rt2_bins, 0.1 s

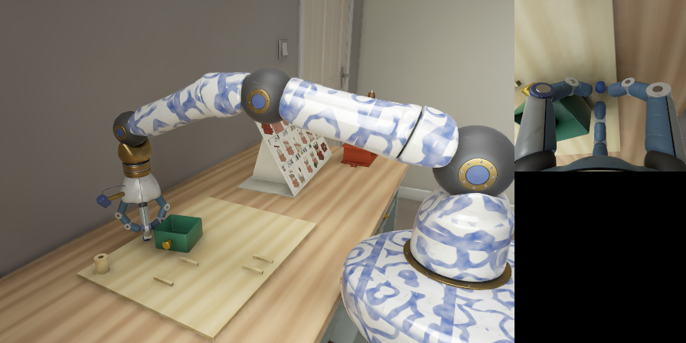R 699 66 29, 0 -1 -100, 76 -65 0, 26, tips 0 -21 133, 18 10 132, -18 10 133. Base. Camera 82 624 475, 46 -82 -35, -88 -48 -2

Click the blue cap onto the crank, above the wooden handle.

0 128 128 125 128 128 128 208 128 128 128 128 128 128 128 128 128 128 128 128
